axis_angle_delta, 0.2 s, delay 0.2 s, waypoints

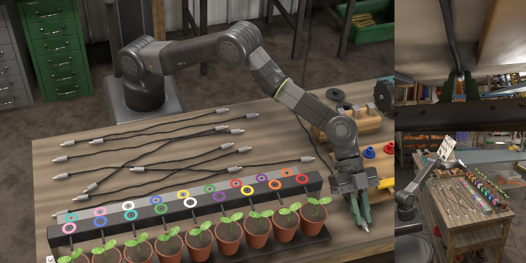R 835 409 16, 75 0 -67, 0 100 0, 14. Base. Camera 1504 -178 1056, -71 18 -68, 26 97 -1

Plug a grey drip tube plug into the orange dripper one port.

position: 0.0 0.0 1.7; rotation: 0.18 0.95 -0.24 0.4; gripper: 0.0
base: 0.0 0.0 0.0
